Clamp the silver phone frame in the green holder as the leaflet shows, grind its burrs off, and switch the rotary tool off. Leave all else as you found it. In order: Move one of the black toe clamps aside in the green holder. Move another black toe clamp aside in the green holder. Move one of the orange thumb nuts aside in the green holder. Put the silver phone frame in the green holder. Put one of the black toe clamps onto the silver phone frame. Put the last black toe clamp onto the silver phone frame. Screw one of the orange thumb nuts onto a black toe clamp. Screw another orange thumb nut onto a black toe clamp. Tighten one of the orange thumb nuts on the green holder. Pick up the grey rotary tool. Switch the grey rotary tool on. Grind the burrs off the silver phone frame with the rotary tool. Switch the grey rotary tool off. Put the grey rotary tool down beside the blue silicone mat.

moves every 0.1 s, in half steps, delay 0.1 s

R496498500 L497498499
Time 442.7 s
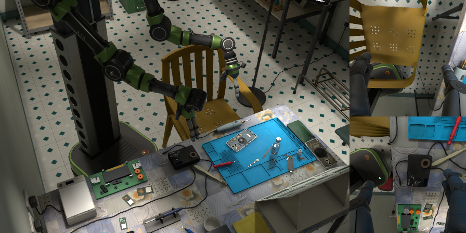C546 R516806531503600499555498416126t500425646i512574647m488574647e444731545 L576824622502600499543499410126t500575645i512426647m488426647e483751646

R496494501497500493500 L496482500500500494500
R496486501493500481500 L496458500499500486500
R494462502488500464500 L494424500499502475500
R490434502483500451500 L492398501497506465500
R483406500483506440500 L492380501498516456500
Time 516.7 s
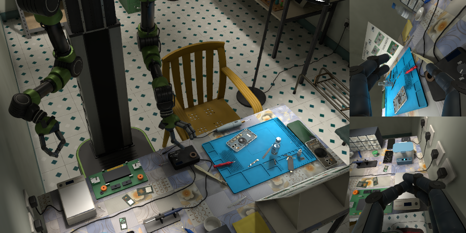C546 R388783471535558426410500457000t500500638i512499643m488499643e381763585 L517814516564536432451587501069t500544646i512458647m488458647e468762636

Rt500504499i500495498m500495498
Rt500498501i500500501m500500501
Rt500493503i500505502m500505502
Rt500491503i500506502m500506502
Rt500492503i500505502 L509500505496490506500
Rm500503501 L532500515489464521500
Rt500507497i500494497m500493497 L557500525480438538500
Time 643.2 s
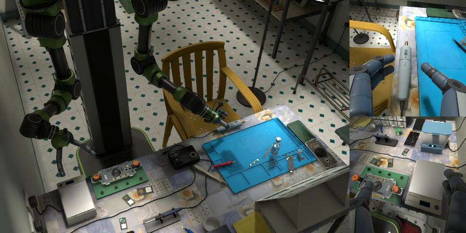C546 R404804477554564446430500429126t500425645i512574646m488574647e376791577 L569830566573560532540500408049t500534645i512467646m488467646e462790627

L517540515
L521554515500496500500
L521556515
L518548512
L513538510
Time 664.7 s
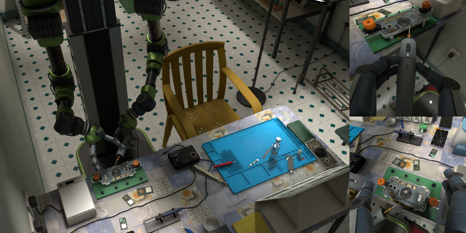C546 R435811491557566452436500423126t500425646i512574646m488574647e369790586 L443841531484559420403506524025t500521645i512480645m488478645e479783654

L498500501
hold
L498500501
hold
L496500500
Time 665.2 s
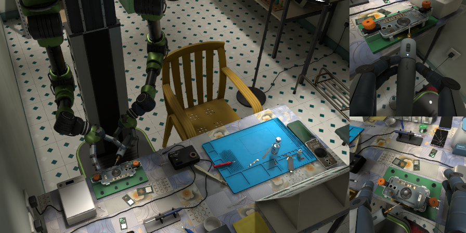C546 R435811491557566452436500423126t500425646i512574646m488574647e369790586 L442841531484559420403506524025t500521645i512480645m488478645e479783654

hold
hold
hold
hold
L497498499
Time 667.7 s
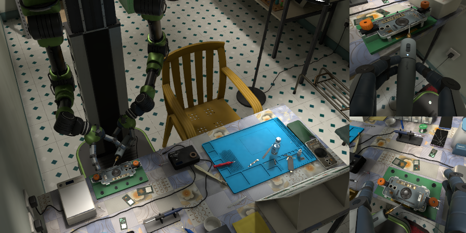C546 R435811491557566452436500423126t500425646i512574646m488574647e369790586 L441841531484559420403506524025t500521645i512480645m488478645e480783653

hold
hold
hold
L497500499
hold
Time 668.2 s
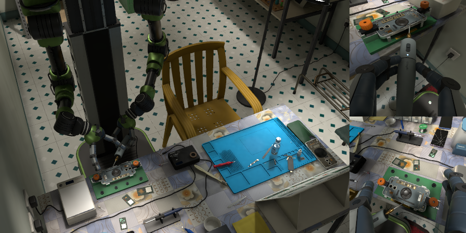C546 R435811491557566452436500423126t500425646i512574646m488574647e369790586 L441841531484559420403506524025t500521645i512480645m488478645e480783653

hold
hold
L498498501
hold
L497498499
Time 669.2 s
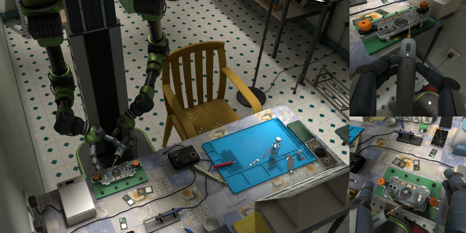C546 R435811491557566452436500423126t500425646i512574646m488574647e369790586 L440841531484559420403506524025t500521645i512480645m488478645e480783652

L496494500
L495486498
L484484493
L474482489
L466488485
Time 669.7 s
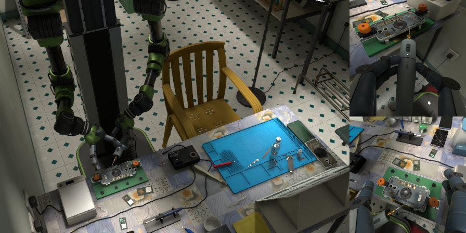C546 R435811491557566452436500423126t500425646i512574646m488574647e369790586 L439839530484559421403506524025t500521645i512480645m488478645e481784652

L461492483
L461498483
L464502484
L472506489
L483510494
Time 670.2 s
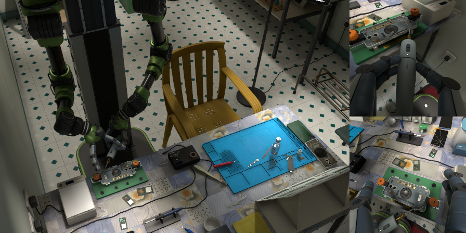C546 R435811491557566452436500423126t500425646i512574646m488574647e369790586 L431839526485559421403507524025t500521645i512480645m488478645e485786646

L492512497
L497514499
hold
Li500522492
L498502501
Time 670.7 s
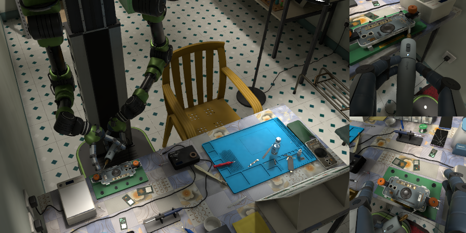C546 R435811491557566452436500423126t500425646i512574646m488574647e369790586 L430841526484559420403506524025t500521645i512480645m488478645e485786644

hold
hold
L498500501
hold
hold
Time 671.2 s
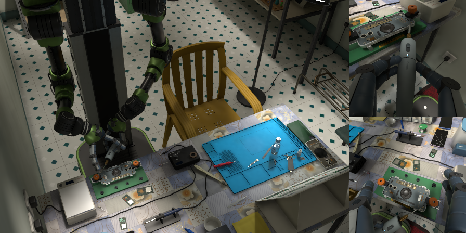C546 R435811491557566452436500423126t500425646i512574646m488574647e369790586 L430841526484559420403506524025t500521645i512480645m488478645e485786644

L498500501
hold
L497500499
hold
hold
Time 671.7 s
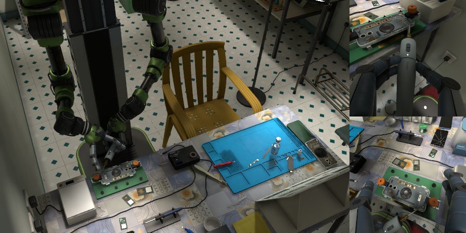C546 R435811491557566452436500423126t500425646i512574646m488574647e369790586 L430841525484558420403506524025t500521645i512480645m488478645e485786644

hold
hold
hold
hold
hold
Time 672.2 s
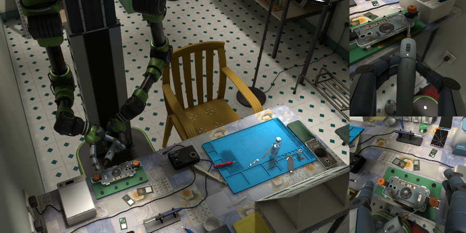C546 R435811491557566452436500423126t500425646i512574646m488574647e369790586 L429841525484558420403506524025t500521645i512480645m488478645e485786644

hold
L497500503
hold
hold
L498500501
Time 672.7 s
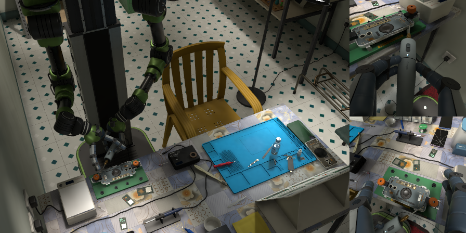C546 R435811491557566452436500423126t500425646i512574646m488574647e369790586 L429841525484558420403506524025t500521645i512480645m488478645e485786644

hold
L498498501
L498498501
hold
L497500499
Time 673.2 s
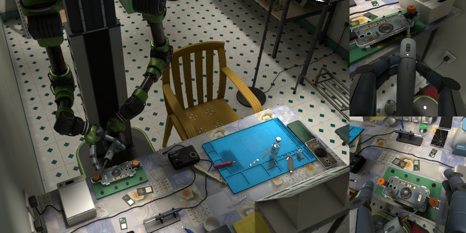C546 R435811491557566452436500423126t500425646i512574646m488574647e369790586 L429841525484558420403506524025t500521645i512480645m488478645e485786644

hold
L496500500
hold
hold
hold
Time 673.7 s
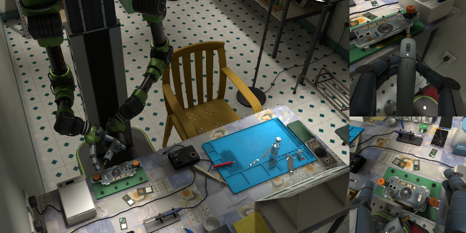C546 R435811491557566452436500423126t500425646i512574646m488574647e369790586 L429841525485559420403506524025t500521645i512480645m488478645e485786643

L498500501
hold
L497500499
hold
hold
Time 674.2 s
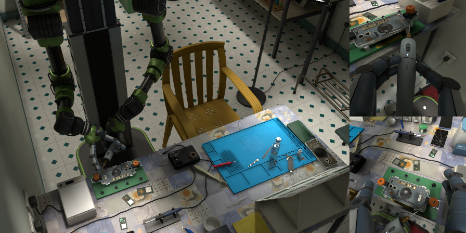C546 R435811491557566452436500423126t500425646i512574646m488574647e369790586 L428841525484559420403506524025t500521645i512480645m488478645e485786643

hold
L498500501
hold
L497500499
hold
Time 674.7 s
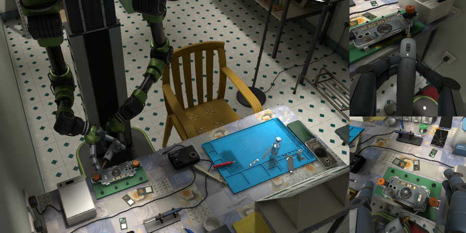C546 R435811491557566452436500423126t500425646i512574646m488574647e369790586 L428841525484558420403506524025t500521645i512480645m488478645e485787643

hold
L498500501
hold
L496500500
hold
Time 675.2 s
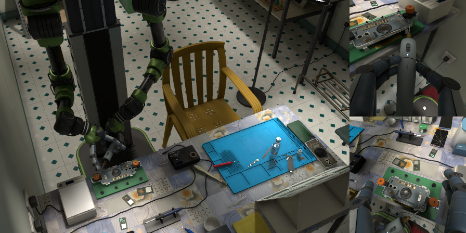C546 R435811491557566452436500423126t500425646i512574646m488574647e369790586 L428841525484558420403506524025t500521645i512480645m488478645e485787643

hold
Lt500469485i500522493m500527487
hold
L498498501
L497498499
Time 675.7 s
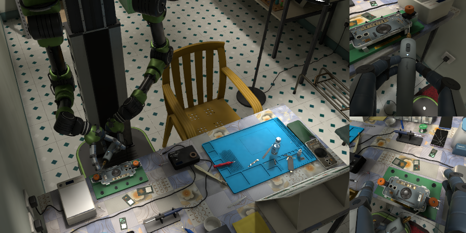C546 R435811491557566452436500423126t500425646i512574646m488574647e369790586 L427841525484558420403506524025t500521645i512480645m488478645e485787642

hold
L497500499
hold
hold
L498500501
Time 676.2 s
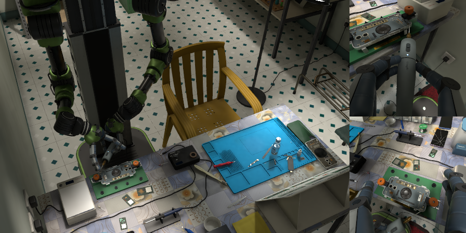C546 R435811491557566452436500423126t500425646i512574646m488574647e369790586 L427841524484558420403506524025t500521645i512480645m488478645e485787642

hold
hold
hold
hold
hold
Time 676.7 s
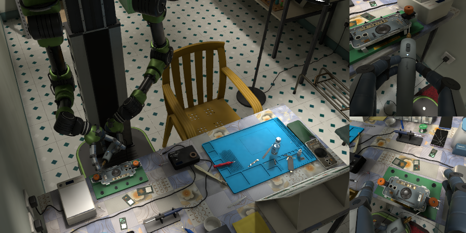C546 R435811491557566452436500423126t500425646i512574646m488574647e369790586 L427841524484558420403506524025t500521645i512480645m488478645e485787642

hold
R495498493 L502476499
R490498487 L509454496501504502500
R487496479 L530440484500510500500
R487496477 L553442471500518500500
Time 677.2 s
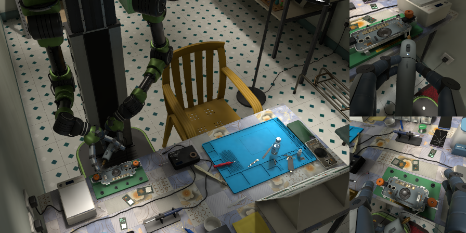C546 R434811490557566452436500423126t500425646i512574646m488574647e369790585 L428837524483559421403506525025t500521645i512480646m488478645e485787643

R486496475 L570450460500524500500
R487498477 L579456456500528500500
R490498485 L580462458500528500500
L576466459500526500500
R497500499 L568472465500522500500
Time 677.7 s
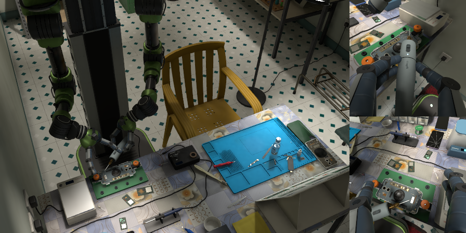C546 R432810485558566452436500423126t500425646i512574646m488574647e371790581 L442828516470558425409506541025t500521645i512480646m488478645e474789639

L558476468500518500500
L546480475499514498500
L538484481501512497500
L523490489
hold
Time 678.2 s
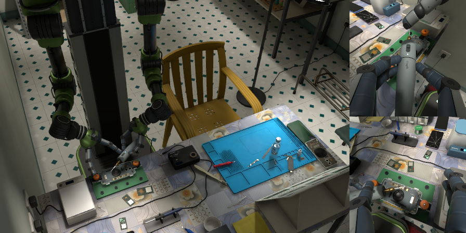C546 R432810485557566452436500423126t500425646i512574646m488574647e371791581 L453823510461559429415506552025t500521645i512480646m488478645e472791625

hold
hold
hold
hold
hold
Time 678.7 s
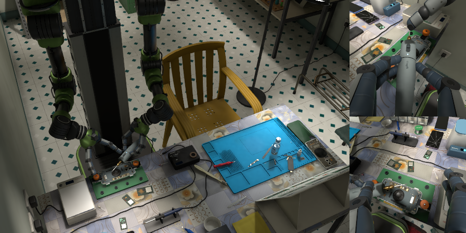C546 R432810485557566452436500423126t500425646i512574646m488574647e371790581 L453823510461559429415506552025t500521645i512480646m488478645e472791624

hold
R502518499
R506536498 Li500523491
R506544498
R504536499
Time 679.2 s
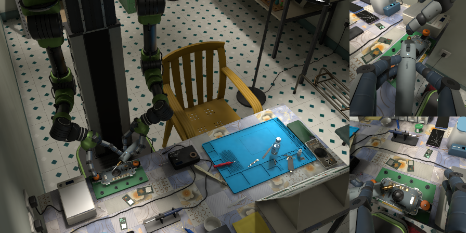C546 R432814484557566452436500423126t500425646i512574646m488574647e371791581 L453823510461559429415506552025t500521645i512480646m488478645e472791624

R501526502
R501516504
R503510507
R504504509
R505500513
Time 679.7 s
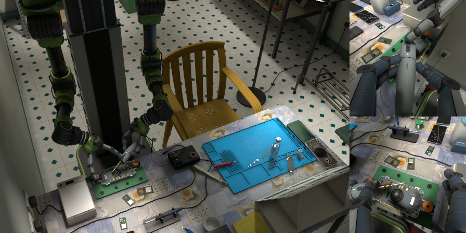C546 R433819485557566452436500423126t500425646i512574646m488574647e371790581 L453823510461559430415506552025t500521645i512480646m488478645e472791624

R505498513t500499499 L500496500498500501500
R507498512
R507500512
R506500510
R504500509t500498499
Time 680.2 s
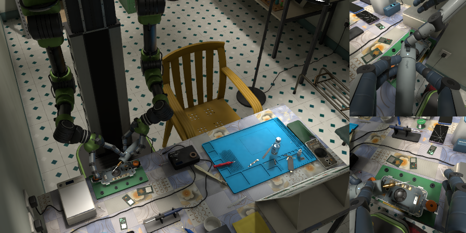C546 R434818487557566452436500423126t500426646i512574646m488574647e370790583 L453823510461559429415506552025t500521645i512480646m488478645e472791624

hold
Rt500496498
R500494504
R498484501t500495498
R497472499t500494498
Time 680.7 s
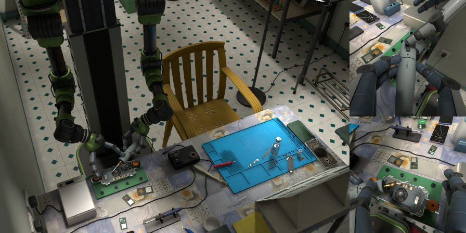C546 R435818487558566452436500423126t500427646i512574646m488574647e370790583 L453823510461559429415506552025t500521645i512480646m488478645e472791625

R497462499t500494498 L498498501
R498468501
Rt500501500
R500492500500500500500t500503501
hold
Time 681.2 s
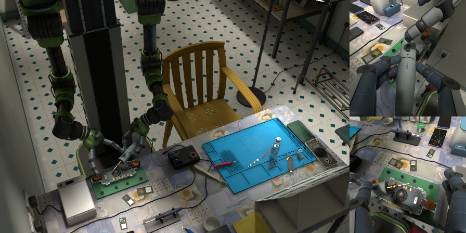C546 R434813487557567452436500423126t500423644i512574646m488574647e370790583 L453823510461558429415506552025t500521645i512480646m488478645e472791624

hold
R499498503
R499498503
hold
hold
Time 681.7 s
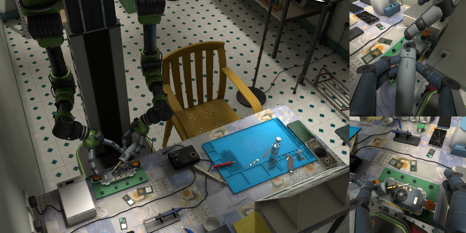C546 R434813487557567452436500423126t500425645i512574646m488574647e370790582 L453823510461558429415506552025t500521645i512480646m488478645e472791624

hold
L518496512504488494500
L537492522509476486500
L561488536515458477500
L578482545518446474500
L591480552519436473500
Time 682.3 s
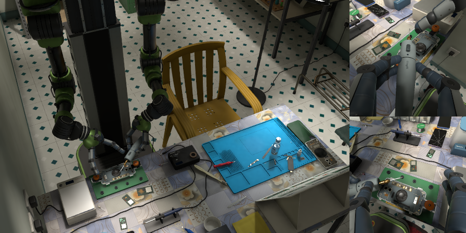C546 R434813487557567452436500423126t500425645i512574646m488574647e370790582 L460822513476565428409511540025t500521645i512480646m488478645e471790629

R498500505500502500500 L601480555520428475500i500523490m500527488
R492504518503512501500 L607482554516424476500
R485508534505524502500 L609484554515420479500
R478512547506534504500 L611486553512420480500
R473514556507540506500 L611488553509418484500
